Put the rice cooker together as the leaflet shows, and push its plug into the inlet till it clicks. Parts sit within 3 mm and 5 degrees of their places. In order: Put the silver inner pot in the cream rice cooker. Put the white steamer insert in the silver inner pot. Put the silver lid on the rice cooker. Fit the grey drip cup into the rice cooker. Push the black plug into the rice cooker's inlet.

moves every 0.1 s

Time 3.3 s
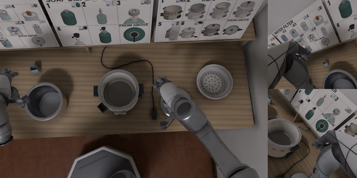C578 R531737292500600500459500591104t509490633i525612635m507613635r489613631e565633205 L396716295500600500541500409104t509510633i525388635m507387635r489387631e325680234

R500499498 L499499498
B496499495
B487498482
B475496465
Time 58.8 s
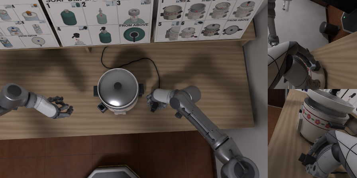C578 R529794292488596477411500546022t515531634i525569635m506569635r489544563e593715220 L425765288544581540432500574044t514479634i526419636m507419635r489456571e350676227

R500497510501519500500t502529489
R500497511501519500500t502529489r500501498
R501498511500520500500t502529489
R501498510500520499500t502529489r500501499
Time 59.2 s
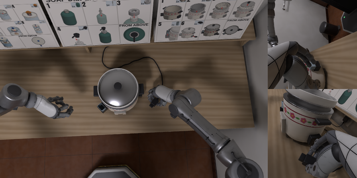C578 R529793297482596480428501569022t515531634i525569635m506569635r489545561e595711219 L425765288544581540432501574044t514479634i526419636m507419635r489456571e350676227

R501498510501520499500t501529489r500502499
R501497510501519500500t501529489
R500497510501519500500t501529489
R500498510501520500500t501529489e500499500
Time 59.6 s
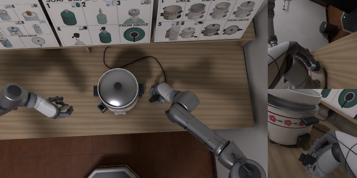C578 R529792302478597486449501586022t515531634i525569635m506569635r489547560e596709218 L425765288544581540432500574044t514479634i526419636m507419635r489456571e350676227

R499498510501520500500t501529489
R499498509501519500500t501529489
R498498509501519500500t501529489
R496499508500519500500t501529489m500485493
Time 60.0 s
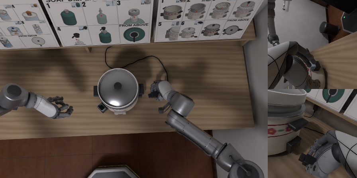C578 R529792307475597493474500597022t515531634i525569635m506569635r489547560e597713217 L425765288544581540432500574044t514479634i526419636m507419635r489456571e350676227

R492499507500518500500t500529489
R489499504501516499500t500529489
R488499501501512499500t500529489
R491499499501507500500t500529489
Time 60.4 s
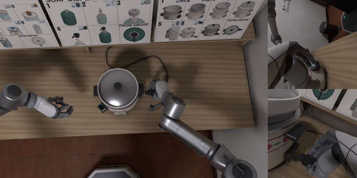C578 R525792309474597498494500600022t515531634i525569635m507569635r489547560e595721216 L425765288544581540432500574044t514479634i526419636m507419635r489456571e350676227

R495498499t500529489
Rt500529489
Rt500529489
Rt500528489
R498499499500499499500t500528489
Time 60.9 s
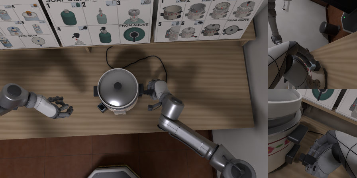C578 R524792309474597499494500600022t515531634i525569635m507569635r489547560e594722216 L425765288544581540432500574044t514479634i526419636m507419635r489456571e350676227

R495499499501498498500t500528489
R492499499501498497500t500529490
R492499499501499498500t500529490
R492499499501499499500t500529490
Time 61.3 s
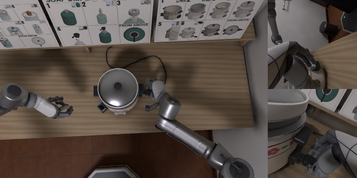C578 R522792309477597499492499600022t515531634i525569635m507569635r489547560e593723218 L425765288544581540432500574044t514479634i526419636m507419635r489456571e350676227

R493499499t499529490
R494499499t499529490i498487496
R493498498t499529490
R492498498t499529490
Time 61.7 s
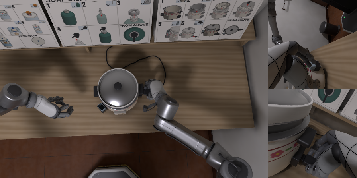C578 R520792309477597500492499600022t515531634i525569635m507569635r489547560e592724218 L425765288544581540432500574044t514479634i526419636m507419635r489456571e350676227

R491498498t499529490e495499506 L499499498
R491498498t499529489
R491498498t499529489
R491499498t499529489
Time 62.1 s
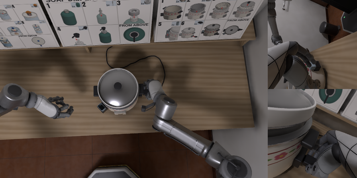C578 R518792309478598500492499600022t515531634i525569635m506569635r489547560e591723220 L425765288544581540432500574044t514479634i526419636m507419635r489456571e350676227

Rt499529489
R494498498t499529489
R497498498t499529489
R499499498t498529489
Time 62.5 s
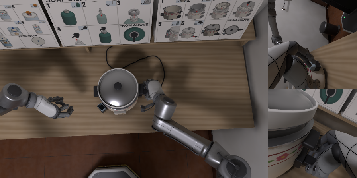C578 R518792309478597500492499600022t515531634i525569635m507569635r489547560e591723220 L425765288544581540432500574044t514479634i526419636m507419635r489456571e350676227

R501499498t498529489
R501499498t498529489
R501498499t498529489
Rt498528489
Rt498528489
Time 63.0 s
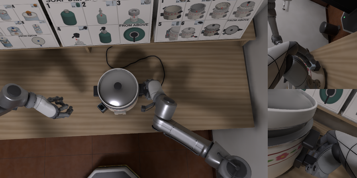C578 R518792309477597500492498600022t515531634i525569635m507569635r489547560e591723219 L425765288544581540432501574044t514479634i526419636m507419635r489456571e350676227

Rt498528489
Rt498515496i499493498m500493497
Rt500500501i499500500m500499500
R501499498t500499500i500501500m500501500
hold
Rt500500499i500501500
Rt500499500m500501500
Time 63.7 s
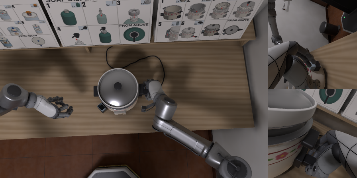C578 R518792309477597500492498600027t515529634i525572635m507571635r489547560e592723219 L425765288544581540432500574044t514479634i526419636m507419635r489456571e350676227

R500499499t499495500i500504500m500505500
Rt499492500i500508500m500510500r500498505
Rt499491500i500510500m500510500
Rr500499506
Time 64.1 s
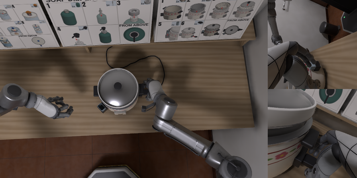C578 R518792309477597500492499600045t514520634i525581635m507581635r489545565e592723219 L425765288544581540432500574044t514479634i526419636m507419635r489456571e350676227

Rr500499506
Rr500499505
R502495499i501500500r500499504
R506489499
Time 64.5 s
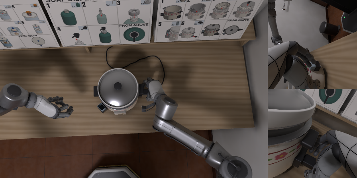C578 R519791309477597500492498600048t513518634i526583635m507583635r489544571e592723219 L425765288544581540432501574044t514479634i526419636m507419635r489456571e350676227

R511482500
R515478500
R519472500
R524465500
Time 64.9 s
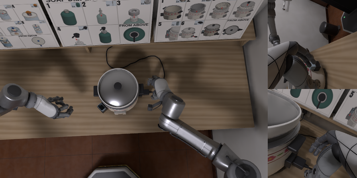C578 R525781309477597500492498600048t513518634i526583635m507583635r489544571e596716217 L425765288544581540432501574044t514479634i526419636m507419635r489456571e350676227

R528460500
R529460500
R525465500
R517474500
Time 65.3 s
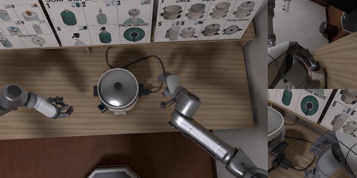C578 R536767309477597500492498600048t513518634i526583635m507583635r489544571e601704212 L425765288544581540432500574044t514479634i526419636m507419635r489456571e350676227

R510485499e502486498
R504493500
R500497499
hold
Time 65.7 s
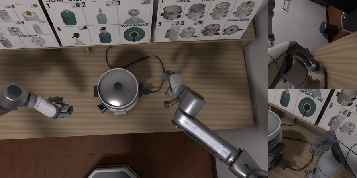C578 R538764310477597500492499600048t513518634i526583635m507583635r489544571e602700211 L425765288544581540432501574044t514479634i526419636m507419635r489456571e350676227

hold
hold
hold
hold
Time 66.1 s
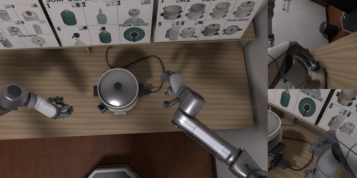C578 R538764310477597500492499600048t513518634i526583635m507583635r489544571e602700211 L425765288544581540432500574044t514479634i526419636m507419635r489456571e350675227

hold
hold
hold
hold
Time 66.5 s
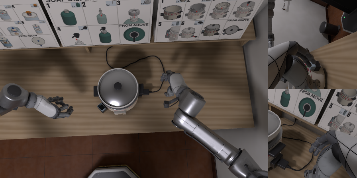C578 R538764310477597500492499600048t513518634i526583635m507583635r489544571e602700211 L425765288544581540432500574044t514479634i526419636m507419635r489456571e350675227

done
